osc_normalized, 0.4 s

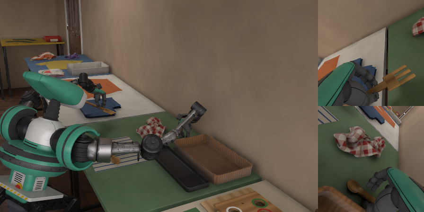R 682 -412 34, 6 -3 -100, 47 88 0, 29, tips 15 25 124, 24 69 126, 6 69 125, -10 40 66, -21 39 59. L 625 138 106, 7 0 -100, -100 0 -7, 12, tips 16 -32 125, 25 -59 127, 7 -59 125, -10 -43 56, -22 -41 51. Base. Camera -726 -1144 768, 79 51 -33, 55 -84 3

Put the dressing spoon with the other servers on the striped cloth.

[-0.002, -0.004, -0.005, 0.000, 0.000, 0.000, 0.35, 0.000, -0.008, 0.003, 0.000, 0.000, 0.000, 0.000, 0.000, 0.000, 0.000, 0.000, 0.000, 0.000, 0.000, 0.000, 0.000, 0.000, 0.000, 0.000, 0.000, 0.000, 1.00, 0.000, 0.000, 0.000, 0.000, 0.000, 0.000, 0.000, 0.000, 0.000, 0.000, 0.000, 0.000, 0.000, 0.000, 0.000, 0.000, 0.000, 0.000]
